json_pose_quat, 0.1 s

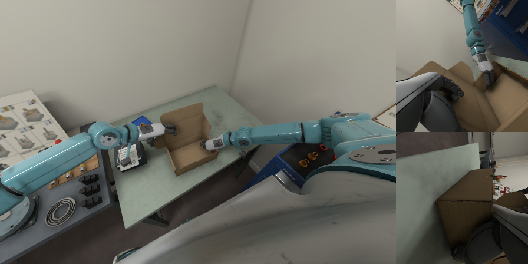R 445 -246 18, 67 -2 -74, 5 100 2, 4, tips 14 35 124, 20 53 123, 4 55 123. L 468 -45 155, 21 -28 -94, -5 95 -30, 79, tips 14 1 124, 21 -93 125, 4 -93 125. Base. Head -26 52. Camera 115 -32 615, 56 -27 -79, -43 -90 0
{"right": {"position": [0.445, -0.246, 0.018], "rotation": [0.360, 0.026, 0.933, -0.002], "gripper": 0.004, "thumb": [0.014, 0.035, 0.124], "index": [0.020, 0.053, 0.123], "middle": [0.004, 0.055, 0.123]}, "left": {"position": [0.468, -0.045, 0.155], "rotation": [0.101, -0.038, 0.983, -0.146], "gripper": 0.079, "thumb": [0.014, 0.001, 0.124], "index": [0.021, -0.093, 0.125], "middle": [0.004, -0.093, 0.125]}, "base": [0.000, 0.000, 0.000], "head": [-0.449, 0.908]}

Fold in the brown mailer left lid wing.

{"right": {"position": [0.444, -0.245, 0.009], "rotation": [0.358, 0.023, 0.934, -0.002], "gripper": 0.000, "thumb": [0.018, 0.059, 0.114], "index": [0.020, 0.042, 0.118], "middle": [0.004, 0.052, 0.121]}, "left": {"position": [0.460, -0.065, 0.147], "rotation": [0.102, -0.121, 0.980, -0.119], "gripper": 0.078, "thumb": [0.016, -0.001, 0.125], "middle": [0.003, -0.093, 0.126]}}
